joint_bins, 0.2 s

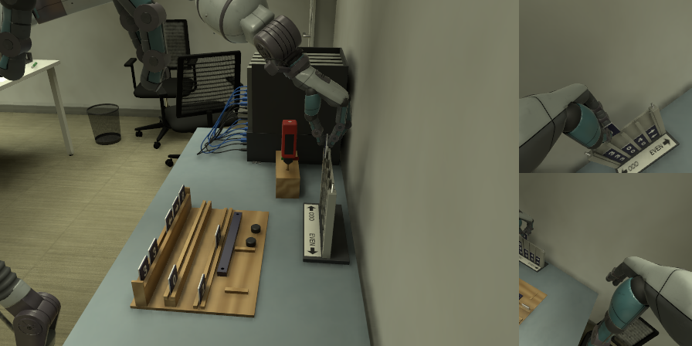R joints 16 124 23 119 101 -58 45, 605 -339 1339, 0 0 -100, 100 0 0, 119, tips 21 -14 152, 30 130 154, 6 130 155. L joints 131 38 -124 88 72 -41 56, 891 193 1045, 4 0 -100, -99 11 -4, 0, tips 21 -48 153, 29 -68 154, 6 -68 154. Torso joints 490. Base. Camera 808 -720 1433, -7 88 -47, 100 8 0

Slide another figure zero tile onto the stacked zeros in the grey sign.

128 128 128 128 128 128 128 255 128 128 128 128 128 128 128 128 128 124 125 129 123 121 122 145 0 128 128 128 128 128 128 128 128 128 128 128 128 128
